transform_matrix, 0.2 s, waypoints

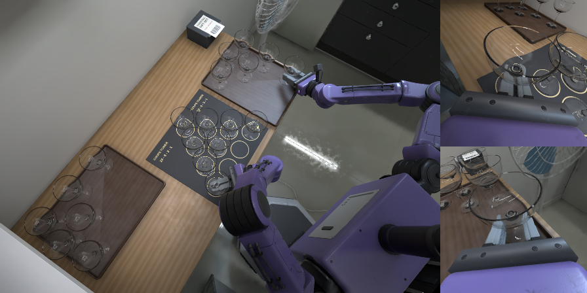R 616 -350 38, 90 -7 -42, -8 -100 0, 36. L 437 210 39, 37 83 -42, 91 -41 0, 10. Base. Camera 353 324 910, 21 -24 -95, -63 -77 6
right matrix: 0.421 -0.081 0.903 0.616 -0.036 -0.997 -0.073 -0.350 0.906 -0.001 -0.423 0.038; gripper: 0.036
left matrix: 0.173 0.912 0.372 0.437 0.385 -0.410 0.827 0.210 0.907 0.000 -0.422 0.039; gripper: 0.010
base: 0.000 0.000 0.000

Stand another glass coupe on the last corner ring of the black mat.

right matrix: 0.422 -0.082 0.903 0.623 -0.037 -0.997 -0.073 -0.351 0.906 -0.003 -0.423 0.037
left matrix: 0.173 0.911 0.374 0.437 0.386 -0.412 0.825 0.210 0.906 0.002 -0.423 0.038; gripper: 0.000
